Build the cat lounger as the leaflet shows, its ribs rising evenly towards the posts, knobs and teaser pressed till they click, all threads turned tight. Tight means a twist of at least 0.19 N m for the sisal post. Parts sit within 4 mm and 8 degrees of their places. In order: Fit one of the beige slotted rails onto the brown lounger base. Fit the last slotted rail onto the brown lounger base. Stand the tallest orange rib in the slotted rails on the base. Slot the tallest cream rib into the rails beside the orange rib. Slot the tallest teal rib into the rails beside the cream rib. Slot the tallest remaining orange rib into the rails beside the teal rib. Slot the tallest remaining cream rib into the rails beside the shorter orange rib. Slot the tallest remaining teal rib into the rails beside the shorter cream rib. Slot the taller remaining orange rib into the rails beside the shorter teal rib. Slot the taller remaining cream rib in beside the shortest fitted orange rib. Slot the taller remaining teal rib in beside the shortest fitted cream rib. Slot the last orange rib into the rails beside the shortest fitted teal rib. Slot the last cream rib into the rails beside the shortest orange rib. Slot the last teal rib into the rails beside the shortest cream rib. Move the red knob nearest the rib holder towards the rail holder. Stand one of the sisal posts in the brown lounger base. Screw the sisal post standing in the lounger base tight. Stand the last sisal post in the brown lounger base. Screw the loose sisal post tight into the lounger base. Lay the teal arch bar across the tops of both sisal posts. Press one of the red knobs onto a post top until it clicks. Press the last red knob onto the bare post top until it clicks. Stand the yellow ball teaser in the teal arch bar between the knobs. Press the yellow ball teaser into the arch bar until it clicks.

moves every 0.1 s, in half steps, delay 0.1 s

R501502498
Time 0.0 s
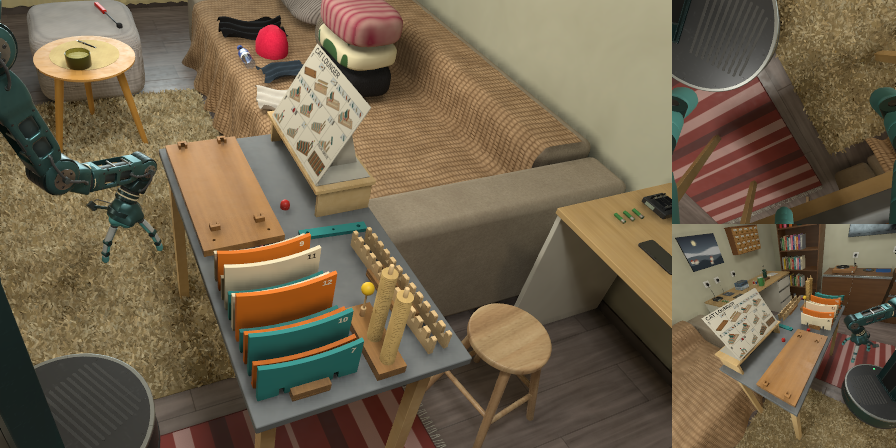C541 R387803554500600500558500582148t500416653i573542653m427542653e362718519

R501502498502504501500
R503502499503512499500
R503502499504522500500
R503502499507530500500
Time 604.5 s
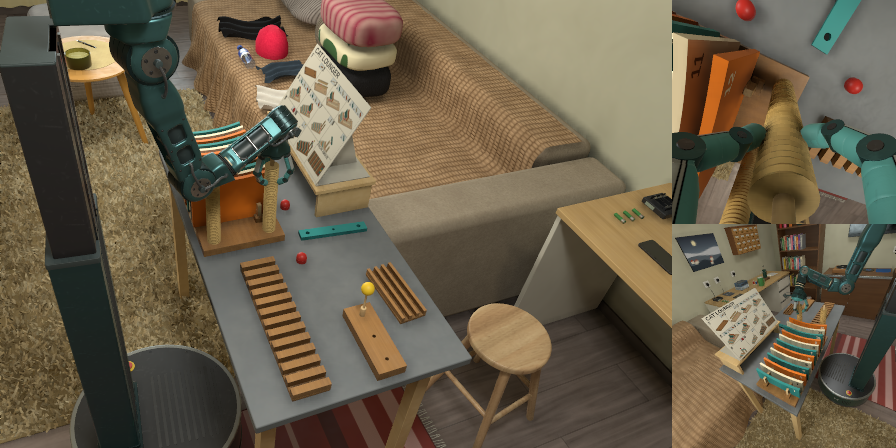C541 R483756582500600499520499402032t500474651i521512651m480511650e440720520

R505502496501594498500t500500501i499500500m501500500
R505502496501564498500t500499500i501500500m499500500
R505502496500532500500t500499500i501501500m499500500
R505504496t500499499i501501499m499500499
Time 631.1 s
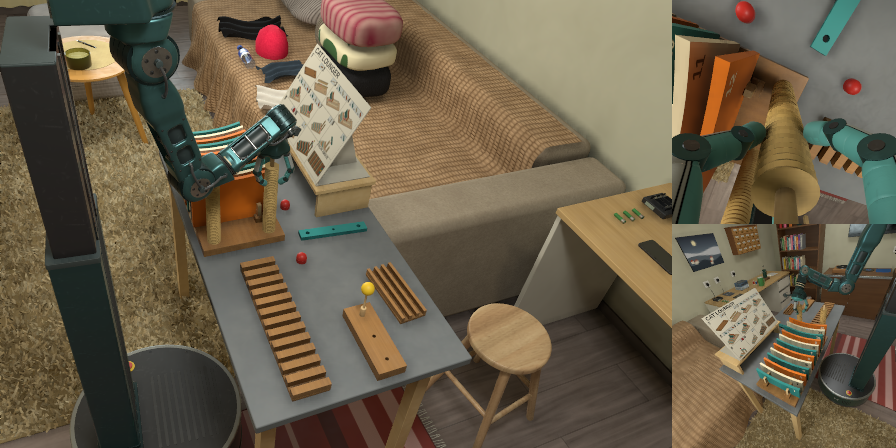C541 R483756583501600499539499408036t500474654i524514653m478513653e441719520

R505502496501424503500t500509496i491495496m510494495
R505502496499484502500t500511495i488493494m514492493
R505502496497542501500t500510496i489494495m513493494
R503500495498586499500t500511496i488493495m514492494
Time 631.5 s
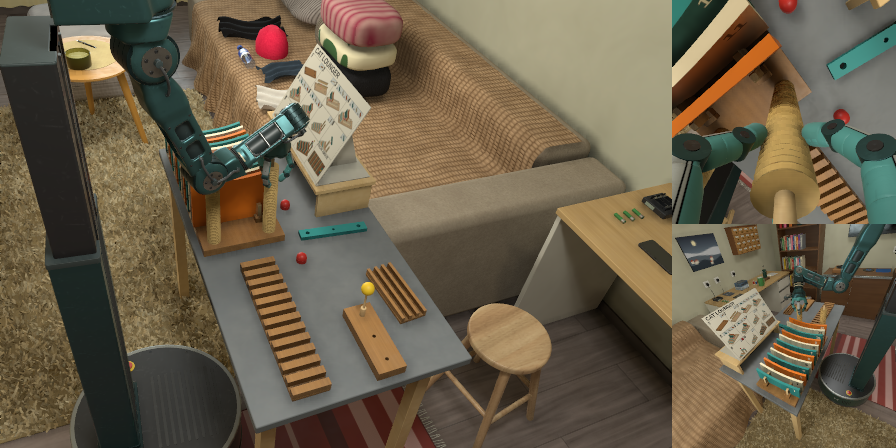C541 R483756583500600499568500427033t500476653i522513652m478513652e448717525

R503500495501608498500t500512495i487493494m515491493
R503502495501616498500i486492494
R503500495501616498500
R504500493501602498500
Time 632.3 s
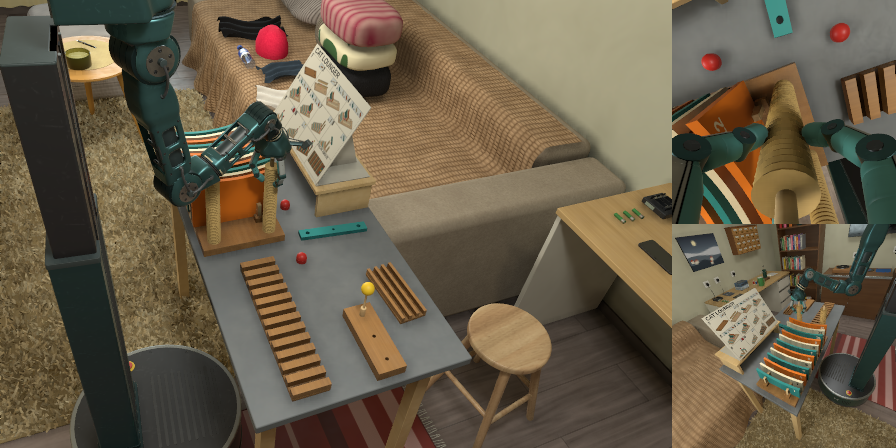C541 R483756583500600500454500411033t500476652i522513652m478512652e434721516

hold
hold
R503500495500498500500t500509497i489494496m512493495
Rt500503499i496498499m504498499
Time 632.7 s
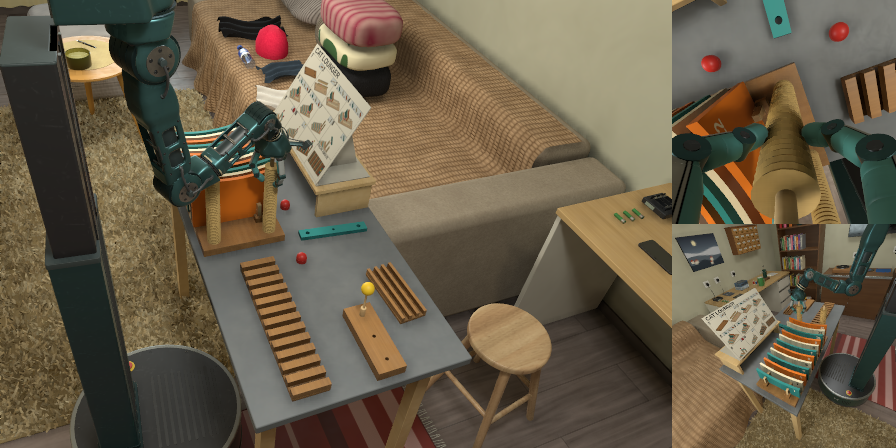C541 R483756583500600499453499412033t500476652i522513652m478512652e434721516

Rt500499500i501500500m499500500
R504502493499494502500t500499500m499501500
R504502493499470502500t500498500i501501500m499501500
R503502495499442502500t500498500i502501500m498501500
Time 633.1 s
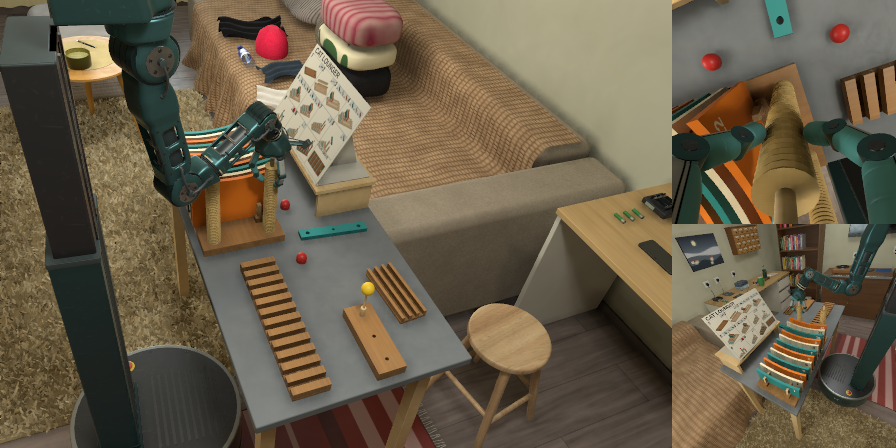C541 R483756583500600499457499410037t500474653i524514653m477514653e434721516

R503502495499414502500t500494500i505503500m496503500
R504502493501394503500t500504500i497498500m504498500
R506504494501386503500t500507498i493496498m507496498
R505502496502386501500t500517494i481489492m519489491
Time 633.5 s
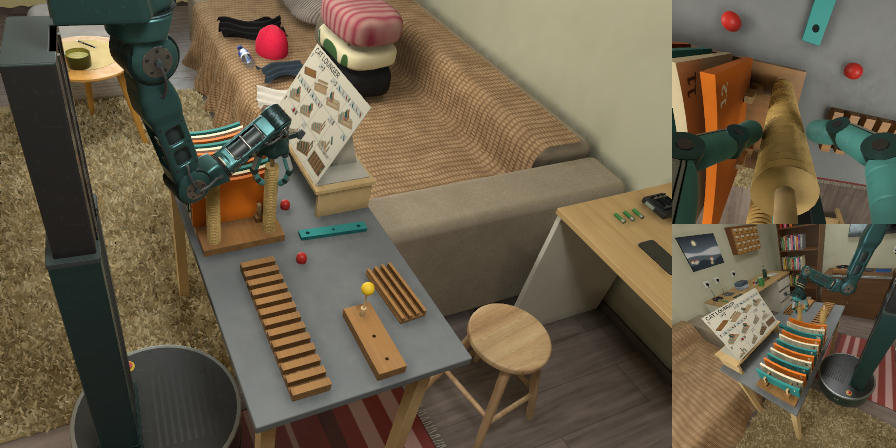C541 R483756583500600499520499402039t500473653i525514653m476514653e439720519

R504502498499400502500t500503499i498499499m503498499
R504500498499424502500t500511496i488493495m514492494
R502500497499482502500t500519492i478487489m523486488
R503502495500542500500t500521490i476486486m526485484
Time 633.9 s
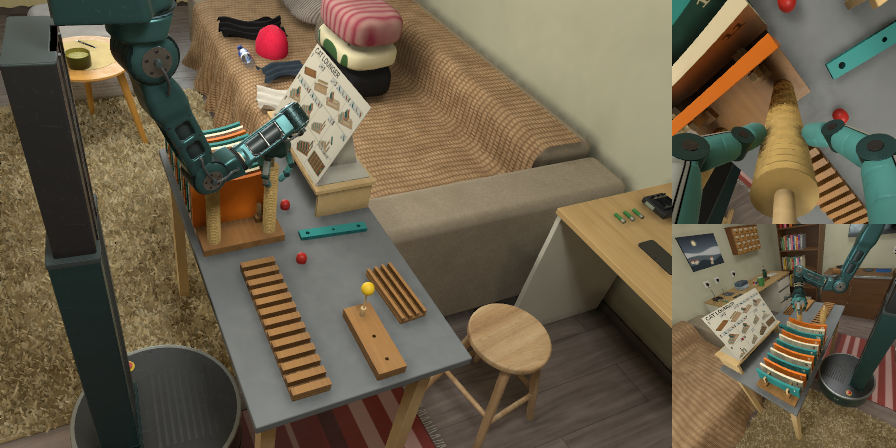C541 R483756583500600499573499432033t500475652i522513652m478513652e448717525

R503502495500588500500t500519491i478487488m524486486
R503502495500608500500t500517492i480489489m522487488
R503502495500616500500t500516493i481489490m521488489
R503500495501614498500i481490491m520488490
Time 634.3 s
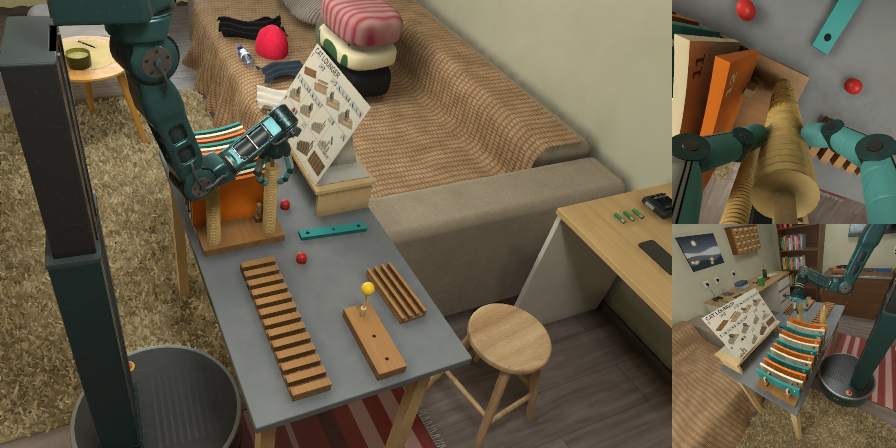C541 R483756583500600499521499402032t500476652i522512652m479512652e442719521

R503500495501602498500t500515493i482490491
R503500495501582498500m519489490
R503500495501548498500t500515494
R503500495501518498500
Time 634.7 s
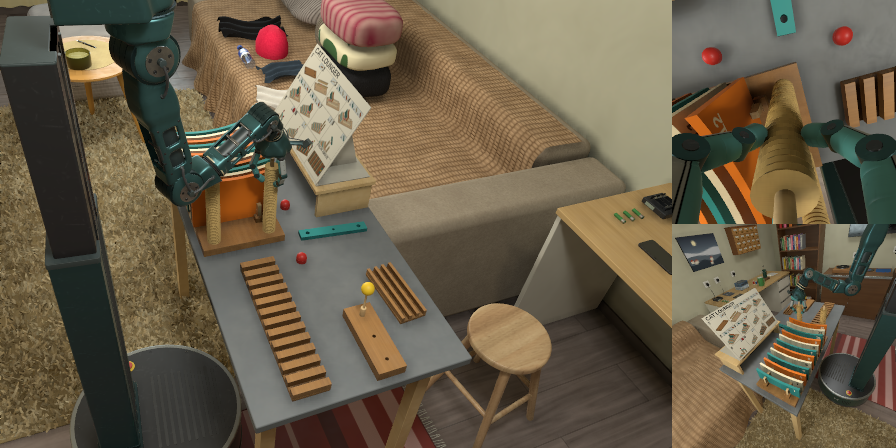C541 R483756583499600499456499410033t500476652i522512652m479512652e435721517

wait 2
Rt500511495i487493494m515491493
Rt500504498i495497498m505497498
R503502495499498502500t500499500i501500500m499500500
R503502495499494502500t500499500m499501500
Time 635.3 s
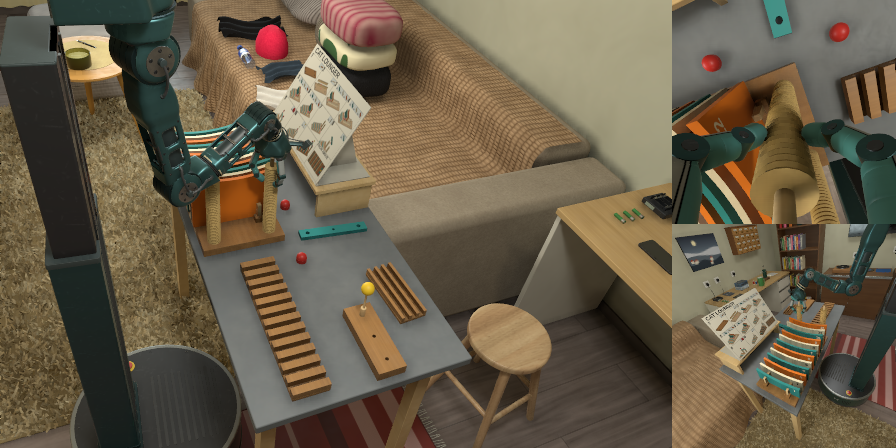C541 R483756583500600500454500411034t500475652i522513652m478513652e434721516

R503502495500470500500t500498500i501501500m499501500
R503502495500442500500t500498500i501501500m498501500
R504502493499414502500t500495500i504502500m496503500
R506502494499394502500t500503500i498499500m503498500
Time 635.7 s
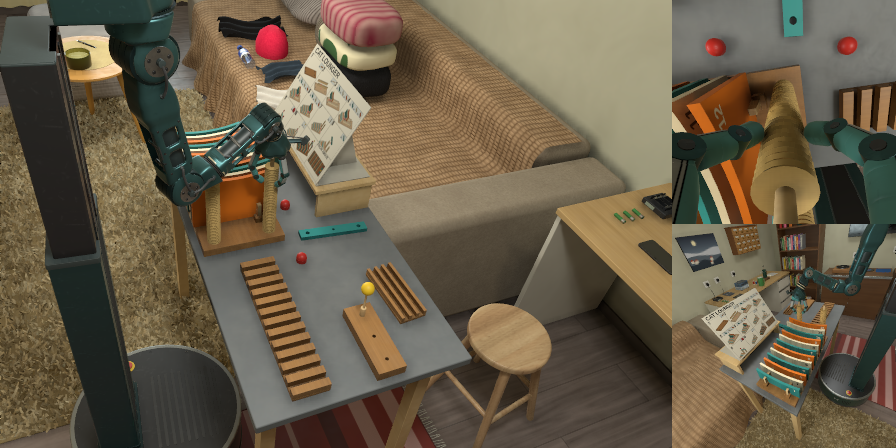C541 R483756583500600499480499402039t500472652i525514652m476514653e435721517

R505504496501386503500t500506498i493496498m508496497
R505502496501386503500t500516494i481489492m520488491
R505502496499400502500t500502500i498499500m502499500
R504500498499424502500t500510496i487493494m513492494
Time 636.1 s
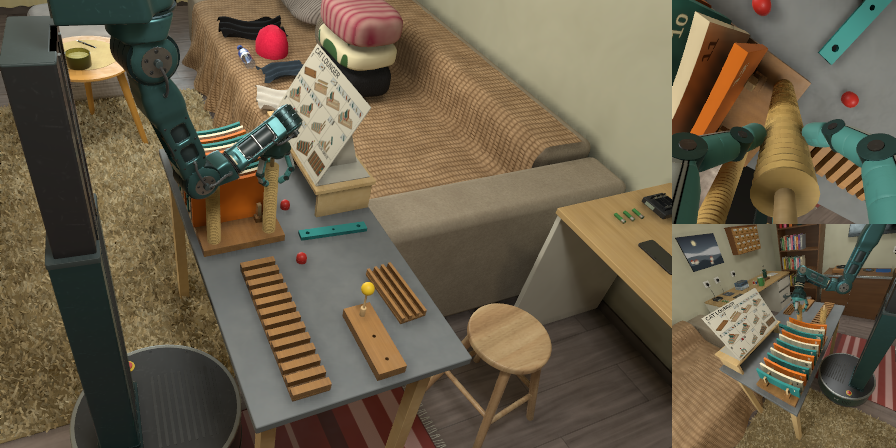C541 R483756583500600500556499417034t500475652i522513652m479512652e444718522

R504500498500482500500t500520491i476486487m524486486
R505502496500542500500t500524488i471483482m530483481
R503502495500588500500t500522490i473484484m528484483
R503502495500608500500t500521490i474485484
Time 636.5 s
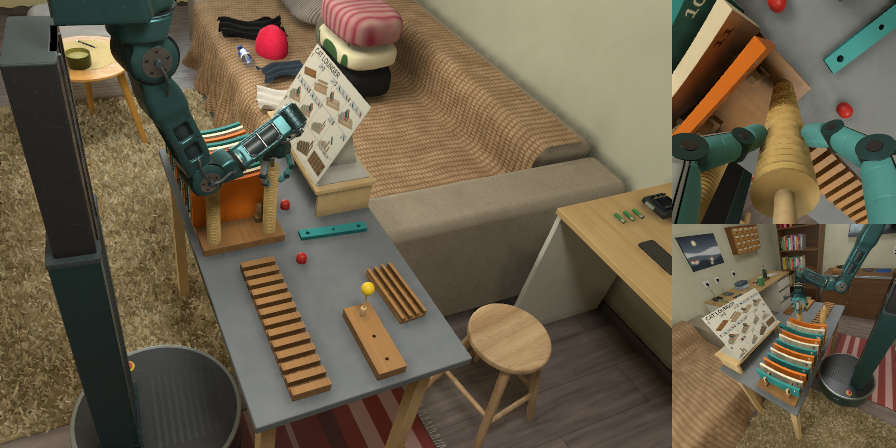C541 R483756583500600499557499418032t500476651i521512651m479512652e447718524

R503502495500616500500t500520490i475486485m526485484
R503500495501614498500t500519491i475486486m526485485
R503500495501602498500
R503500495501582498500i476486486m525485485
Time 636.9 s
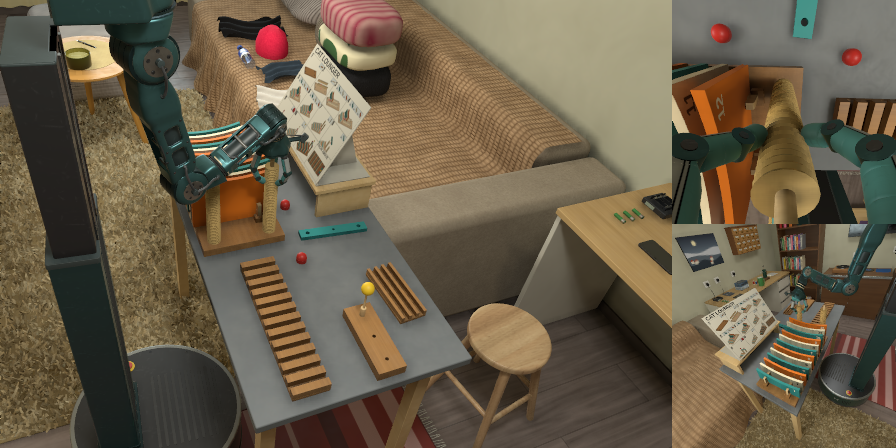C541 R483756583500600499481499402032t500476651i522512652m479512652e437720518

R503500495501548498500
R503500495501518498500
hold
hold
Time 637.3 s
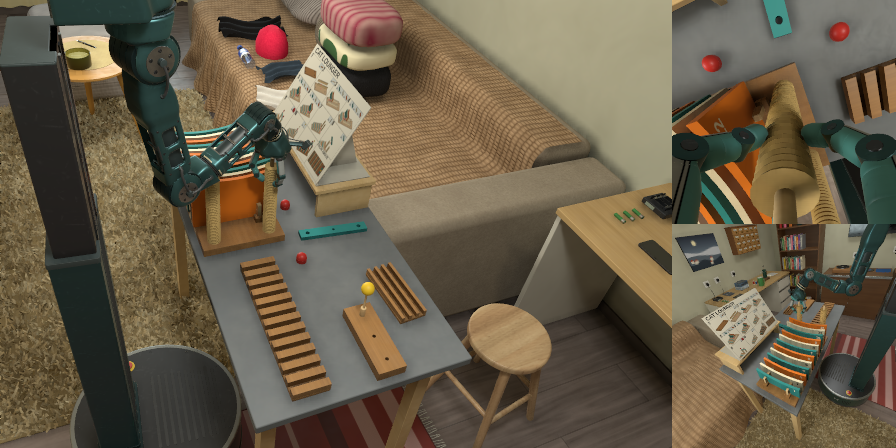C541 R483756583500600500453500412032t500476651i522512652m479512652e434721516

R503500495499498502500t500514494i481490491m519489490
Rt500505498i493496497m507496497
Rt500499500i501500500m499500500
R504502493500494500500t500499500
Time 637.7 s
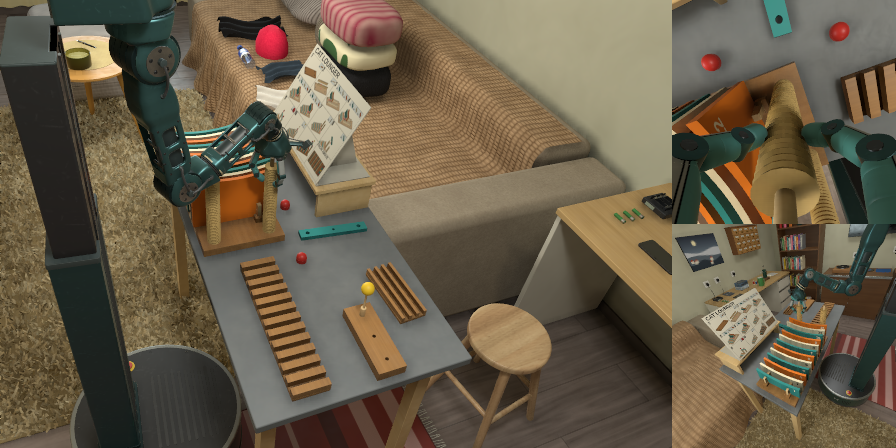C541 R483756583500600499454499411034t500475652i522513652m478513652e434721516

R504502493500470500500t500499500i501501500m499501500
R503502495500442500500t500498500i501501500m499501500
R503502495499414502500t500497500i503502500m497502500
R505504496499394502500t500499500i498499500m502499500
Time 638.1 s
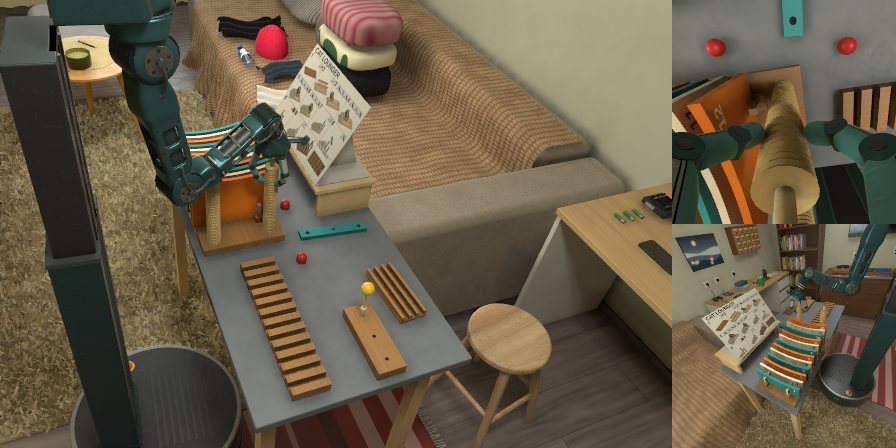C541 R483756583501600499480500402039t500472652i525514652m476514652e435721517

R506504494499386502500t500504499i494497498m506497498
R505502496501386503500t500515495i482489492m518489492
R504500498501398503500t500503501i501501501m499501501
R504500498501424503500t500506498i491495497m509495497
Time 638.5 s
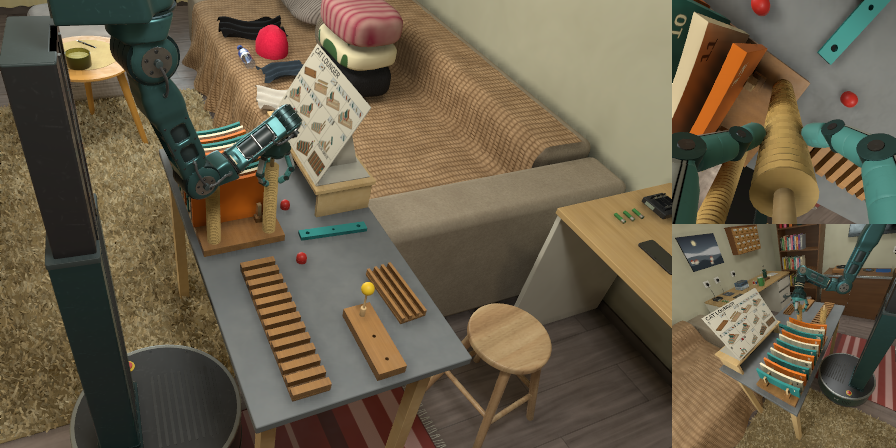C541 R483756583500600500556499417034t500474652i522513651m479512651e444718522

R502500497499484502500t500515493i479488489m521488489
R502502497499542502500t500523488i471483482m530483481
R503502495500586500500t500521490i473485484m528484483
R503502495500608500500t500519491i474485485
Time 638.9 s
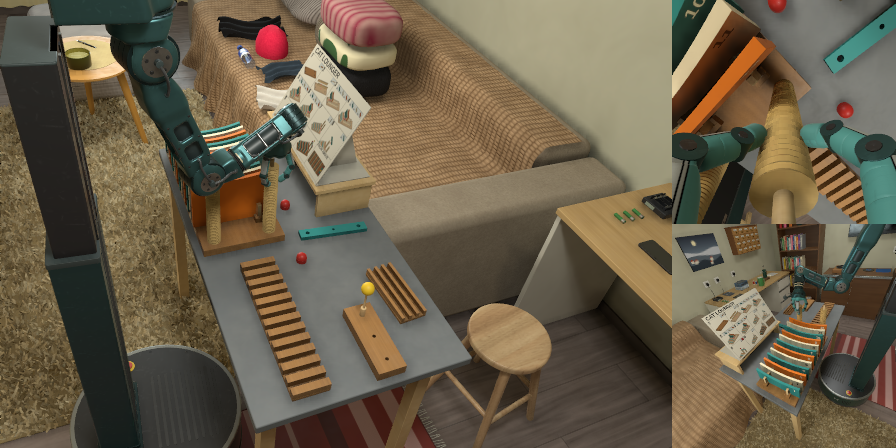C541 R483756583500600499557500418032t500475651i521512651m479512652e447717524

R501502494500616500500i475486485
R503502495501614498500
R502502497501602498500
R502500497501582498500
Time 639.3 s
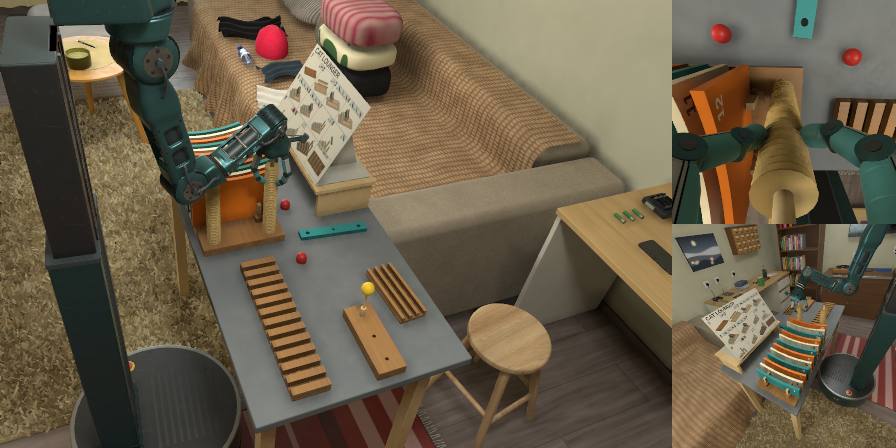C541 R483756583499600499481499402032t500475651i521512651m479512652e437720518

R502500497501548498500
hold
hold
hold
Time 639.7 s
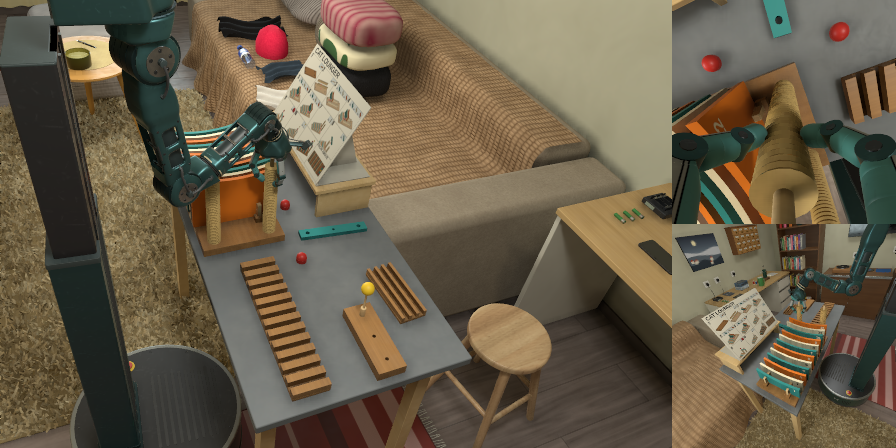C541 R483756583500600500453500412032t500475651i521512651m479512652e434721516

Rt500510496i487493494m514492493
R503500495499498502500t500501500i499500500m501500500
Rt500499500i501500500m499500500
R503502495500494500500t500499500i501500500m499501500
R503502495500470500500t500498499i501501499m499501499
R503504495500442500500t500498499i501501499m498501499
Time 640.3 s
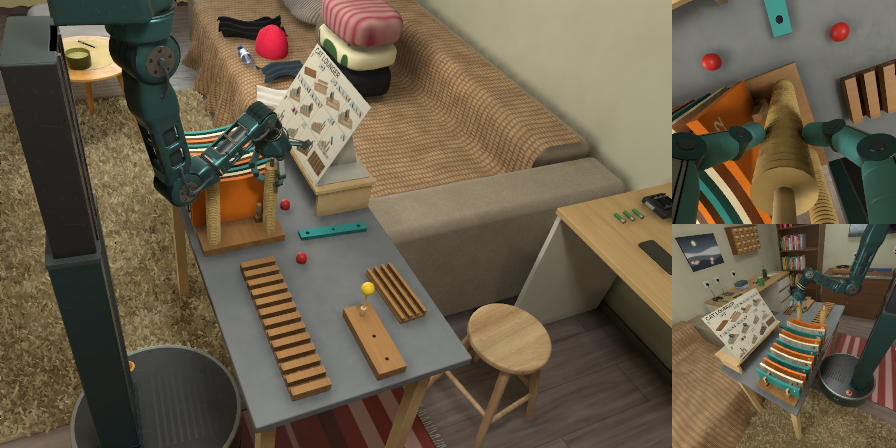C541 R483756583500600500455500411037t500473652i523513652m477513652e434721516

R506504494499414502500t500497500i502501500m497502500
R505502496499394502500t500500501i502501501m501499501
R505502496499386502500t500502501
R505502496499386502500t500503501m503498501
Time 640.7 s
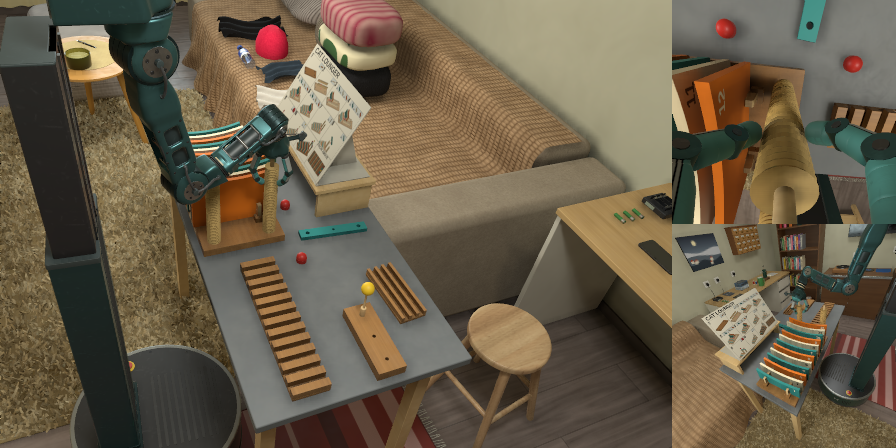C541 R483756583500600499509499400041t500471652i525515652m475514652e439720519

R505502496501400503500t500504500m503498500
R503502495501424503500t500501500i499499500m501499500
R503502495499482502500t500509496i487492495m513492494
R502502497499542502500t500518492i476486488m524486486
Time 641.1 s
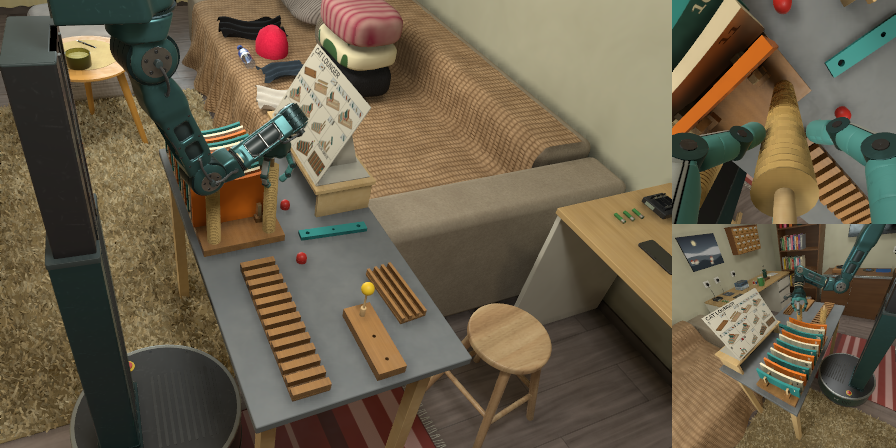C541 R483756583500600500571500430038t500474653i526515652m477513653e448717525

R504502498500586500500t500523488i472484483m529483481
R503500495500608500500t500517493i480488490m522487488
R503500495501616498500m522487488
R505500496501614498500t500515493i482489491m520488489
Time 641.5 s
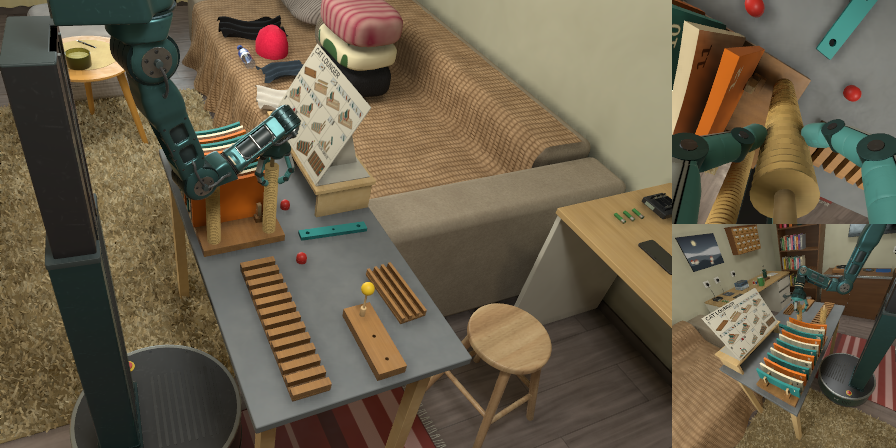C541 R483756583499600499530499405032t500475651i522513651m480512652e442719521

R505500496501602498500t500516493i480488490m521487488
R505500496501582498500t500519491i478487488m524486486
R505500496500548500500t500521490i476486486m526484484
R503500495500520500500
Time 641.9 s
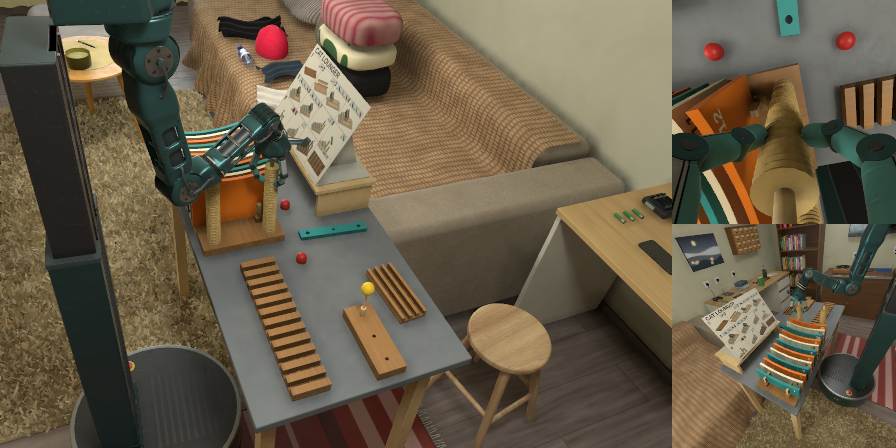C541 R483756583500600500461500408032t500476651i522513651m479512652e434721516

Rm525485484
Ri476486486m524485485
Rt500515494i481489491m519488490
Rt500505498i493496497m507496497
Rt500499500i501500500m499500500
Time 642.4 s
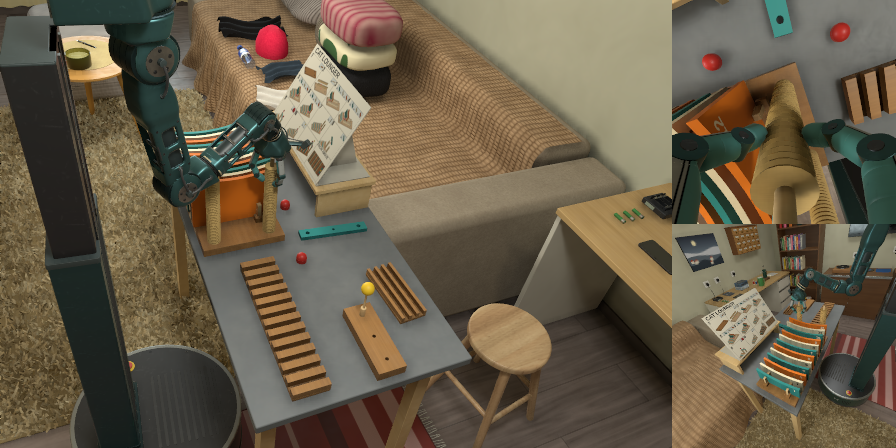C541 R483756583500600500454500411032t500475652i522513652m480512652e434721516

Rt500499500
Rt500499500i501501500m499501500
Rt500498500i501501500m499501500
Rt500495500i504502500m495503500
Rt500495500i504503500m494504500
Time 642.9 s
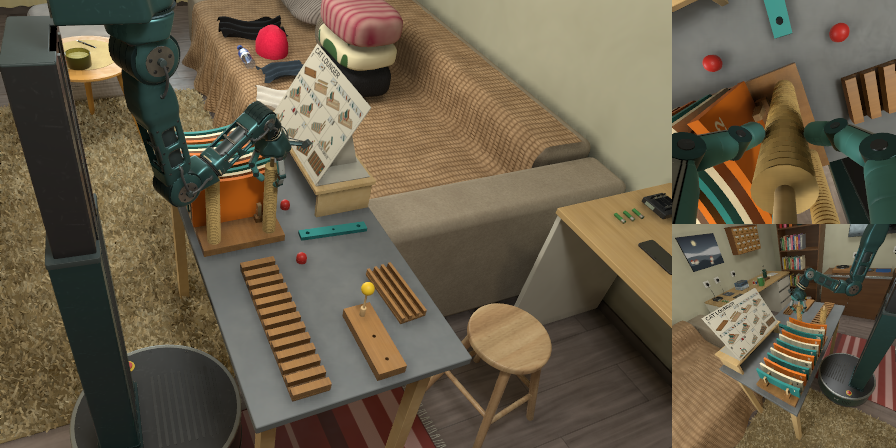C541 R483755583500600500454500411038t500473652i524514652m477513652e434721516

Rm495503500
Rt500498500
R503502495
R503490495499498502500
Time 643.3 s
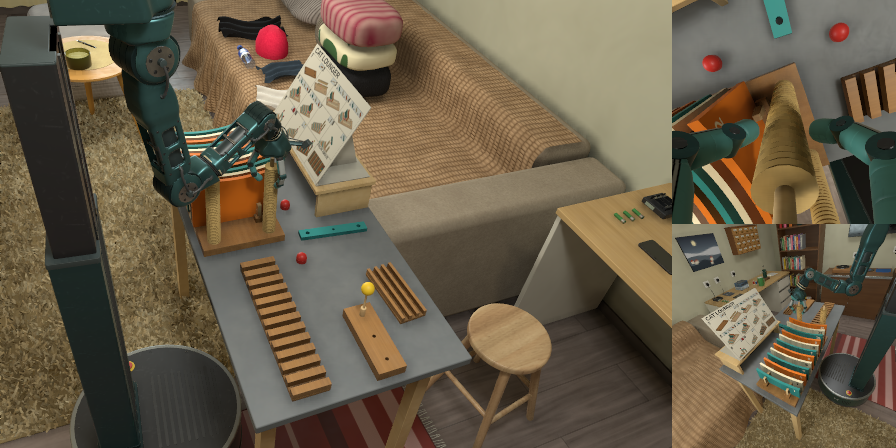C541 R483755583500600500453500412049t500468652i528516652m471517652e434721516

R503474495499496502500
R506456494500494500500
R506446494500492500500
R505442496499492502500
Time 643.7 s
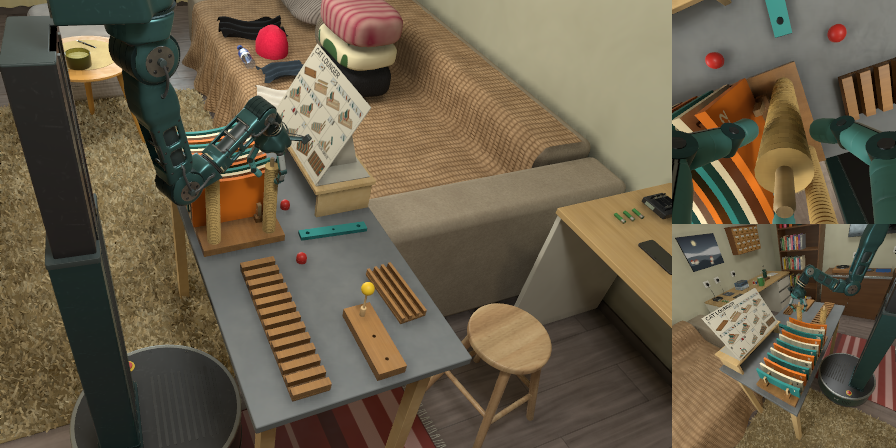C541 R483750583500600500456500410049t500467652i529516652m471517652e435721518

R505446496499492502500t500496500i503502500m497502500
R505458496499494502500t500493500i506504500m494503500
R509466496499494502500
R519464495499488502500
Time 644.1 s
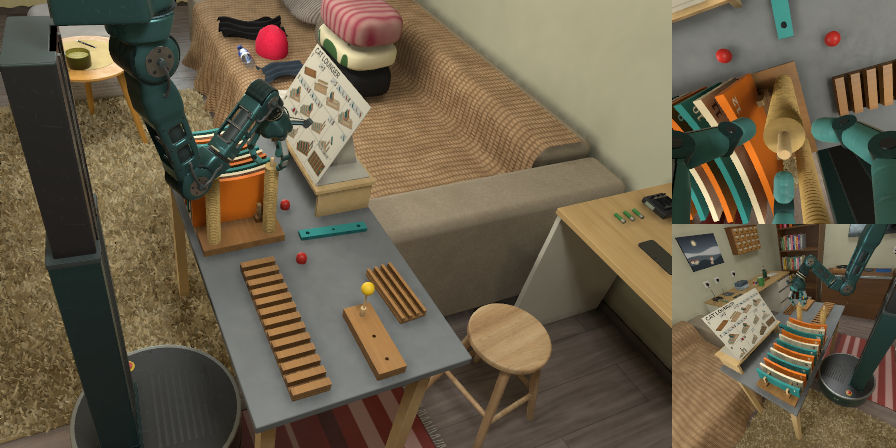C541 R483739583500600499461500408056t500463652i531518652m468518652e440719522

R533456496499482502500
R552454498499476502500
R570460499501470503500
R588480501502466501500
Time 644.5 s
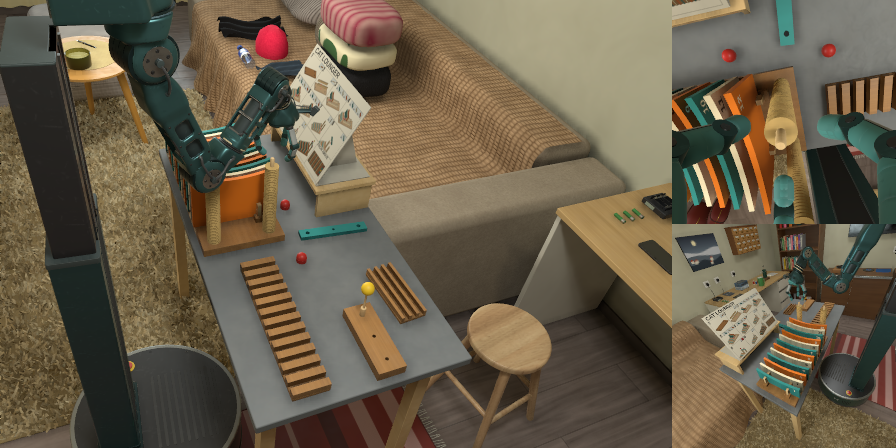C541 R489730583500600499472499404063t500460652i535520652m465520652e449716527

R598504499502464501500
R601524501500464500500
R601536501498464499500
R597542504499464497500
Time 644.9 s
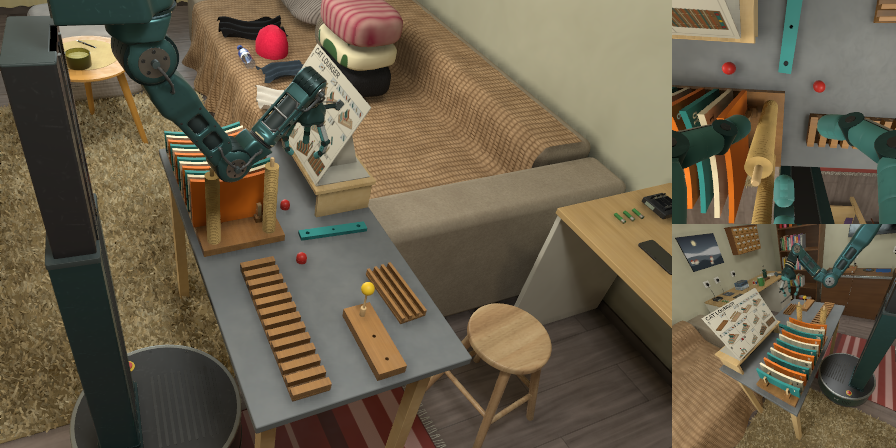C541 R507729584500600499497499400063t500460652i535520652m465520652e464709531

R591546503500466500500
R583544500500468500500
R572538500502474501500
R552528498503480499500
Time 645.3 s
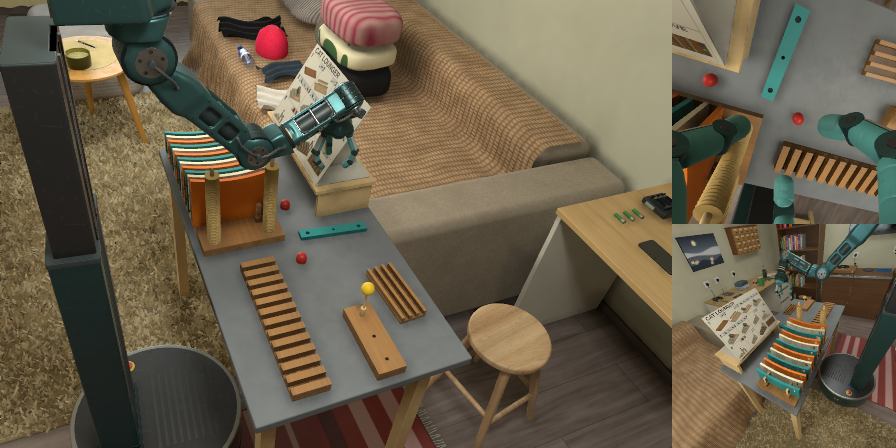C541 R526738585500600498522498402063t500460652i535520652m465520652e476700533

R534518497501486498500
R516510496
R506504497
hold
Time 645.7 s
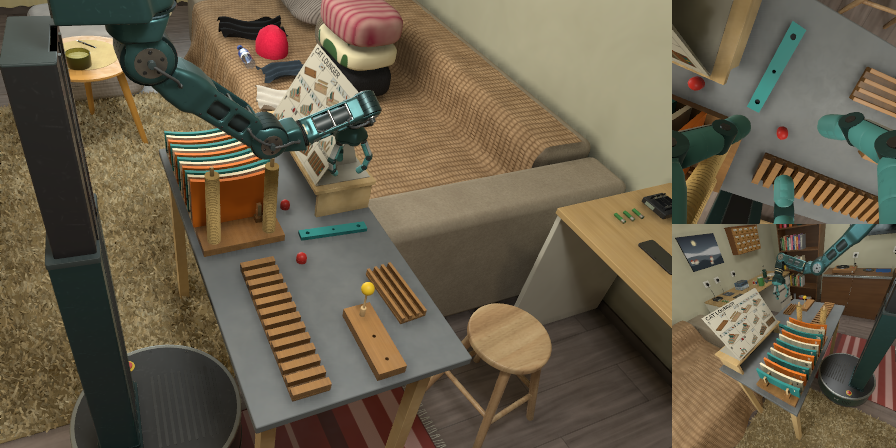C541 R534741585500600499532499405063t500460652i535520652m465520652e483694534

hold
hold
hold
R499504497
R498504499
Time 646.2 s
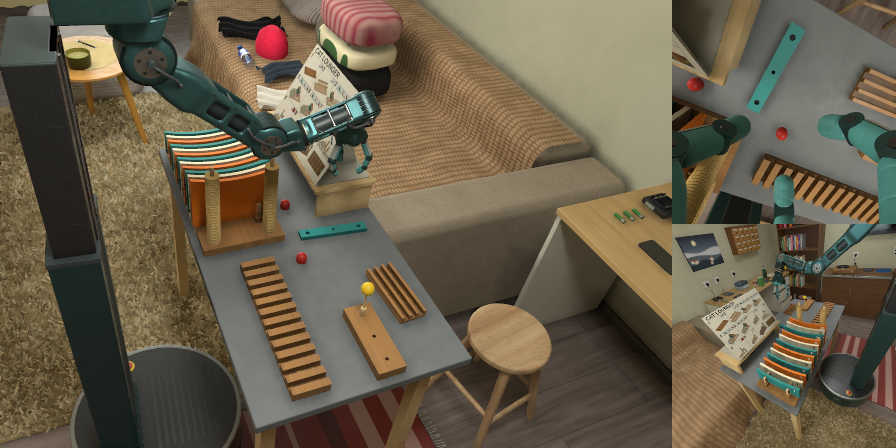C541 R534742585500600499532499405063t500460652i535520652m465520652e483694534

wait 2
R502502497
hold
R502508497
R502516497e495504532
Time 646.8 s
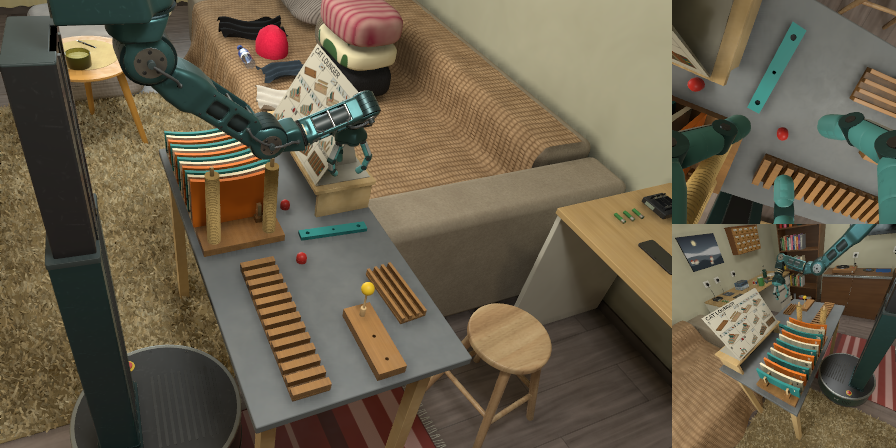C541 R534742585500600499532499405063t500460652i535520652m465520652e483694534

R500526496e495518532
R500536496e495530532
R502546497e493532531
R501556498e493534531
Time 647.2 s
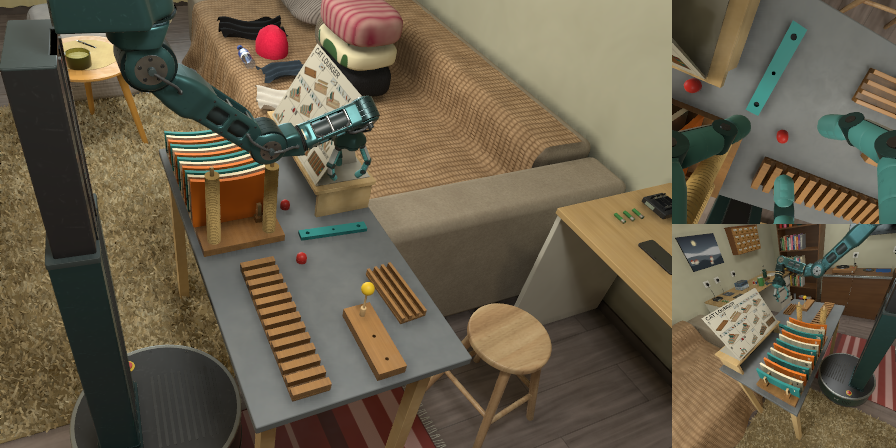C541 R534746585500600499532499405063t500460652i535520652m465520652e483699534

R501552498e493534531
R500546496e493534531
R502542497e494532529
R502542497e494532529
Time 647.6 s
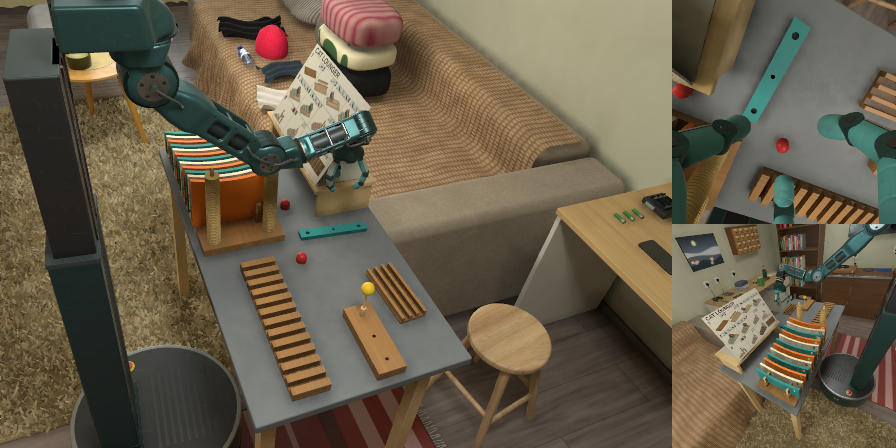C541 R534757585500600499532499405063t500460652i535520652m465520652e482708534

R501544498e494534529
R501546498e494534529
R500544496e494534529
R500542496e494532529
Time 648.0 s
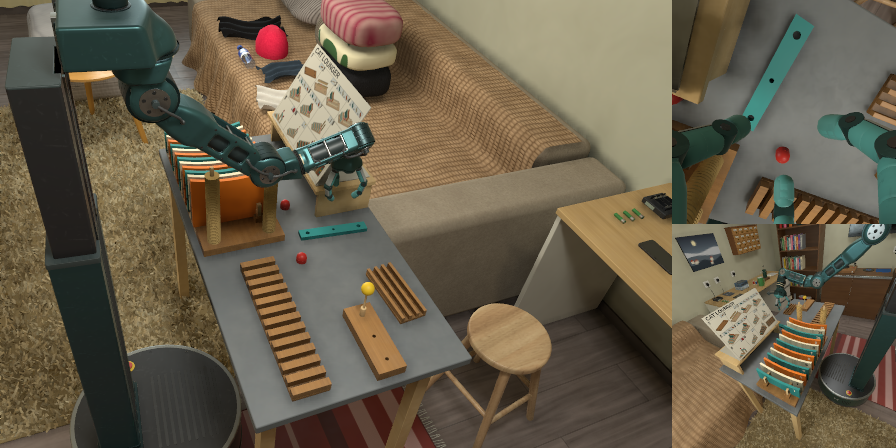C541 R534766585500600499532499405063t500460652i535520652m465520652e482716534

R500540496e494532529
R501540498e494532529
R501544498e494534529
R501544498e495534527
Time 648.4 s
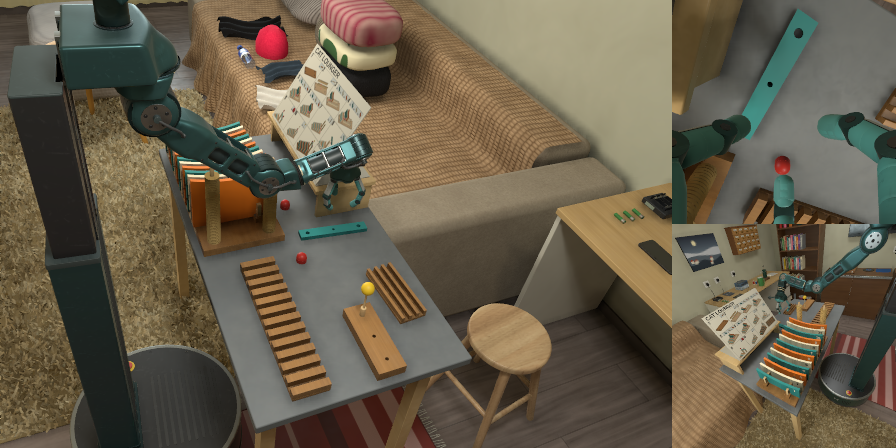C541 R534774585500600499532499405063t500460652i535520652m465520652e482725534

R500544496e495534527
R500540496e495532527
R500542496e495532527
R501542498e495532527
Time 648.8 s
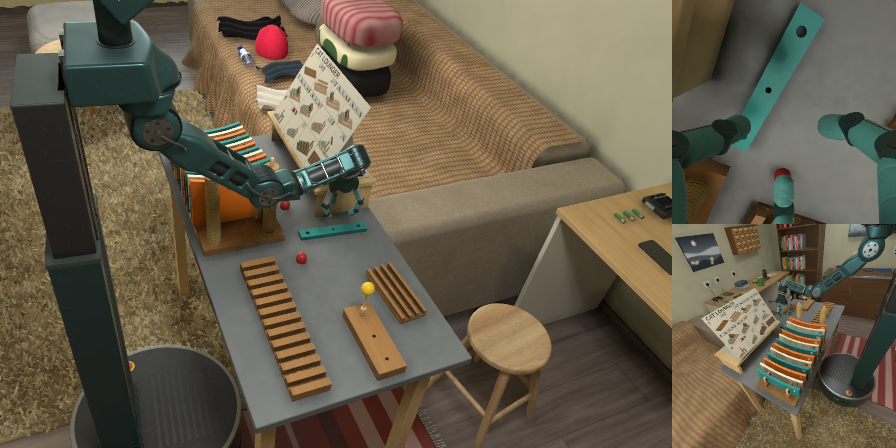C541 R534782585500600499532499405063t500460652i535520652m465520652e482733534

R501542498e495532527
R501540498e495532527
R499542497e495534527
R499542497e495534527
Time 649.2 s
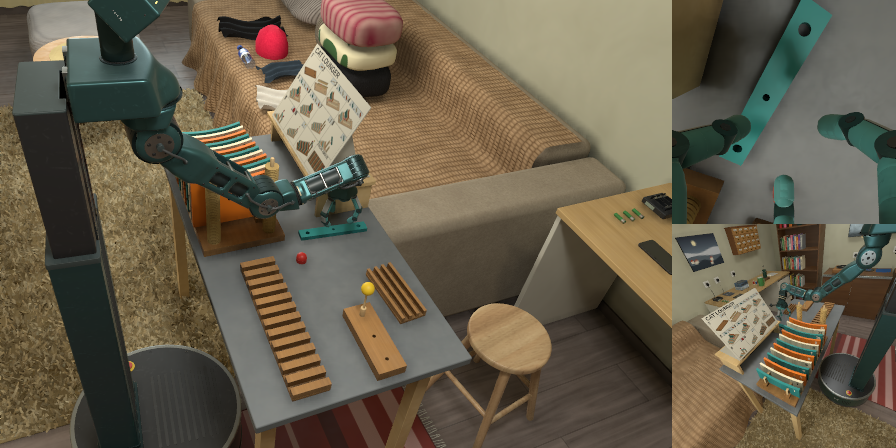C541 R534791585500600499532499405063t500460652i535520652m465520652e482741535

R500540496e496534526
R502534497e496532526
R501524498e498524527
R501512498e496510526
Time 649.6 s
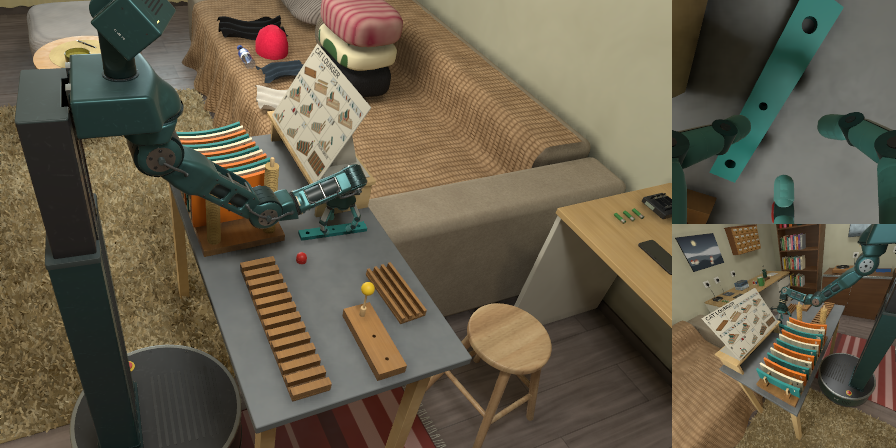C541 R534798585500600499532499405063t500460652i535520652m465520652e482750535

hold
hold
hold
hold
